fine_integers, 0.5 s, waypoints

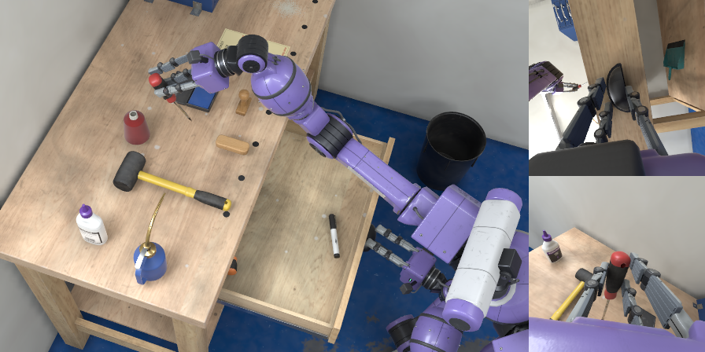R 640 -749 471, 74 -42 -52, -43 -90 11, 32. L 213 -308 48, 44 -90 0, 0 -1 -100, 32. Camera 948 285 1805, -26 -45 -85, -90 44 4
63982,-74928,47094,24579,-4749,13292,3204,21313,-30829,4831,-4647,19615,-19738,3248

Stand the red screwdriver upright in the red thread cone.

69324,-83535,46335,19746,-6961,16515,2284,21413,-30605,4736,-4644,19634,-19636,18
